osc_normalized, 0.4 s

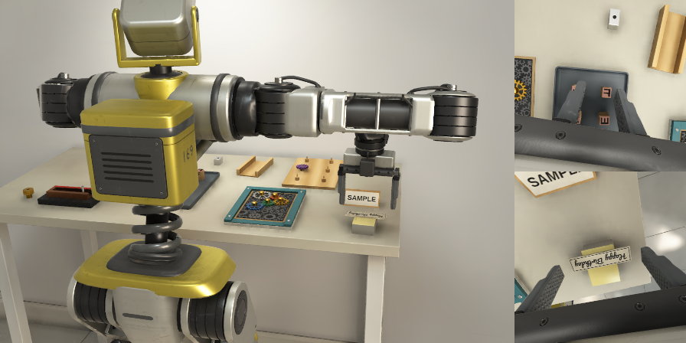R 300 -372 861, 0 0 -100, -5 -100 0, 107. L 502 143 905, 41 -5 -91, -12 -99 0, 40. Base. Camera -914 -451 1387, 90 26 -35, 26 -96 -3

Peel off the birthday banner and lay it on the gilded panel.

[0.003, 0.012, -0.039, 0.000, 0.000, 0.000, -0.94, 0.000, 0.000, 0.000, 0.000, 0.000, 0.000, 0.27, 0.000, 0.000, 0.000]
